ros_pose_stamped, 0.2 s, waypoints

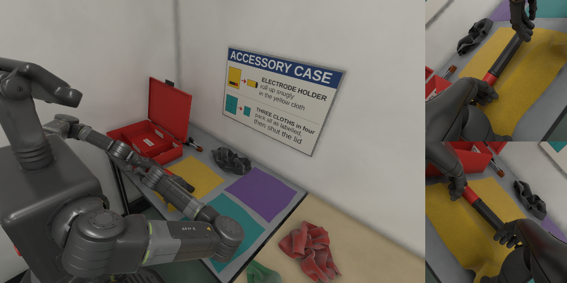R 370 -12 853, 1 0 -100, 96 28 1, 66, tips 15 6 124, 21 87 125, 4 88 125, -13 88 122, -27 86 110. L 377 165 822, 3 -1 -100, -92 40 -3, 69, tips 15 -5 124, 21 -88 126, 4 -89 126, -13 -89 122, -27 -91 108. Base. Camera -5 -537 1559, 64 54 -55, 67 -74 5
right_pose: {position: {x: 0.3705, y: -0.0122, z: 0.8528}, orientation: {x: 0.600, y: 0.800, z: 0.005, w: 0.005}}
right_gripper: {position: 0.0659}
right_thumb: {thumb_x: 0.0146, thumb_y: 0.0063, thumb_z: 0.1239}
right_index: {index_x: 0.0213, index_y: 0.0869, index_z: 0.1253}
right_middle: {middle_x: 0.0043, middle_y: 0.0876, middle_z: 0.1254}
right_ring: {ring_x: -0.0129, ring_y: 0.0876, ring_z: 0.1216}
right_little: {little_x: -0.0265, little_y: 0.0860, little_z: 0.1100}
left_pose: {position: {x: 0.3770, y: 0.1646, z: 0.8219}, orientation: {x: -0.547, y: 0.837, z: -0.013, w: 0.009}}
left_gripper: {position: 0.0687}
left_thumb: {thumb_x: 0.0145, thumb_y: -0.0049, thumb_z: 0.1245}
left_index: {index_x: 0.0206, index_y: -0.0881, index_z: 0.1256}
left_middle: {middle_x: 0.0038, middle_y: -0.0891, middle_z: 0.1256}
left_ring: {ring_x: -0.0127, ring_y: -0.0894, ring_z: 0.1216}
left_little: {little_x: -0.0273, little_y: -0.0910, little_z: 0.1082}
base: {forward: 0.0000, left: 0.0000, turn_left: 0.000}

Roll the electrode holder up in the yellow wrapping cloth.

right_pose: {position: {x: 0.3648, y: -0.0105, z: 0.8529}, orientation: {x: 0.600, y: 0.800, z: 0.001, w: 0.001}}
right_gripper: {position: 0.0665}
right_thumb: {thumb_x: 0.0141, thumb_y: 0.0056, thumb_z: 0.1242}
right_middle: {middle_x: 0.0033, middle_y: 0.0876, middle_z: 0.1253}
right_ring: {ring_x: -0.0128, ring_y: 0.0873, ring_z: 0.1222}
right_little: {little_x: -0.0281, little_y: 0.0892, little_z: 0.1097}
left_pose: {position: {x: 0.3776, y: 0.1654, z: 0.8229}, orientation: {x: -0.547, y: 0.837, z: -0.011, w: 0.004}}
left_gripper: {position: 0.0688}
left_thumb: {thumb_x: 0.0146, thumb_y: -0.0049, thumb_z: 0.1245}
left_index: {index_x: 0.0205, index_y: -0.0883, index_z: 0.1256}
left_middle: {middle_x: 0.0038, middle_y: -0.0893, middle_z: 0.1256}
left_ring: {ring_x: -0.0126, ring_y: -0.0898, ring_z: 0.1216}
left_little: {little_x: -0.0272, little_y: -0.0910, little_z: 0.1082}
base: {forward: 0.0007, left: 0.0000, turn_left: 0.000}
